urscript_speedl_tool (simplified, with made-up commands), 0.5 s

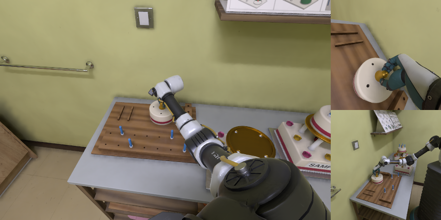R -16 610 681, 0 100 0, -39 0 92, 19, tips 16 28 124, 24 64 125, 6 60 125, -10 43 56, -22 42 51. Base. Head -41 44. Camera 717, 0 70 72, 100 0 0

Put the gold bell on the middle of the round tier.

speedl(in_tool([0.000, -0.001, 0.001, 0.00, 0.00, 0.00]), a=5)
rq_move(188)
set_thumb([-0.003, -0.031, 0.006])
set_index([0.002, 0.018, 0.002])
set_middle([0.001, 0.017, 0.004])
set_ring([0.000, 0.000, 0.000])
set_little([0.000, 0.000, 0.000])
set_base([0.000, 0.000, 0.000])
set_head([0.00, 0.00])
